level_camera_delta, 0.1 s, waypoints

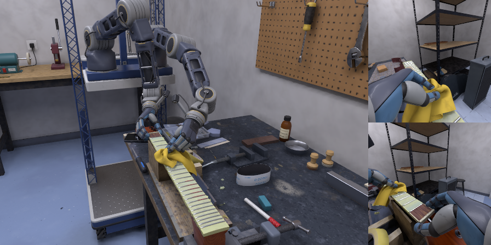R -110 410 891, 48 61 -64, -74 -11 -66, 41, tips 13 11 105, 18 66 105, 3 64 106, -11 60 102. L -43 383 718, -69 69 -22, -21 10 97, 0, tips 14 -31 104, 14 -44 105, 5 -38 53, -9 -37 46. Camera 533, 0 38 93, 100 -1 0

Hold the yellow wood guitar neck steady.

R500500500500500500485t500509499i499496500m500494499r500498499 L496507499500500500500t499489497i501508497m500500500r500502501
